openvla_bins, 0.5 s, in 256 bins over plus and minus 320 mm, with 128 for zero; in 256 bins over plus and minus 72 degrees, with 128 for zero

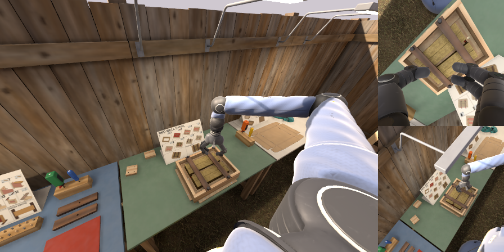R 156 186 849, 0 80 60, -96 -17 23, 45, tips 0 -35 159, 15 33 160, -15 33 160. Base. Camera 933, 0 -80 -60

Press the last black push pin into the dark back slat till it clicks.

done
